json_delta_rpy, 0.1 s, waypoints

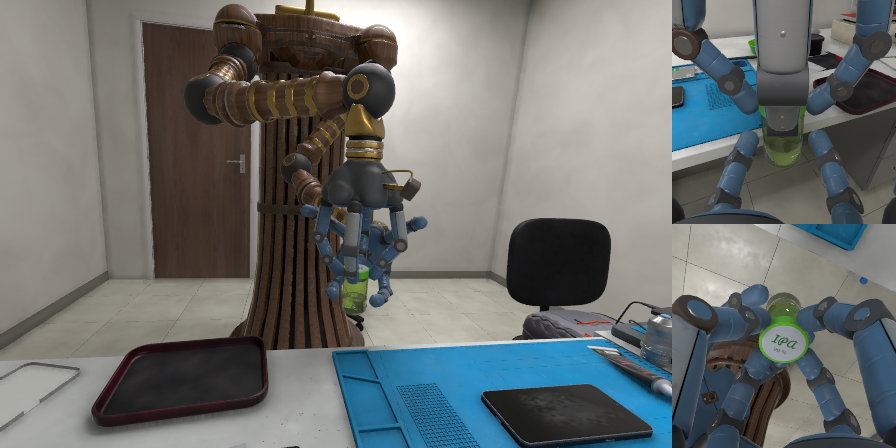R 781 50 104, 0 0 -100, -38 -93 0, 39, tips 0 -30 178, 29 0 179, 0 29 178, -29 -1 178. L 767 55 89, 92 -38 -3, -25 -66 71, 175, tips 0 142 158, 140 0 161, 0 -53 188, -51 0 188. Camera 1278 -73 271, -97 17 -18, 16 99 6

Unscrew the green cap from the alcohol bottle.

{"right": {"position": {"x": 1.0, "y": -0.4, "z": -0.9}, "grip": 0.13, "thumb": {"thumb_x": 0.0, "thumb_y": 13.1, "thumb_z": -6.4}, "index": {"index_x": -22.2, "index_y": 0.0, "index_z": -11.3}, "middle": {"middle_x": -0.2, "middle_y": -21.5, "middle_z": -10.9}, "ring": {"ring_x": 20.8, "ring_y": 0.9, "ring_z": -11.1}}, "left": {"position": {"x": 0.4, "y": 0.8, "z": -0.3}, "rotation": {"roll": 0.4, "pitch": 0.8, "yaw": 0.0}, "grip": 0.95, "thumb": {"thumb_x": 0.0, "thumb_y": 0.6, "thumb_z": 0.1}, "index": {"index_x": -0.8, "index_y": 0.0, "index_z": 0.5}, "middle": {"middle_x": 0.0, "middle_y": -12.1, "middle_z": -3.1}, "ring": {"ring_x": -12.1, "ring_y": 0.0, "ring_z": -3.2}}}
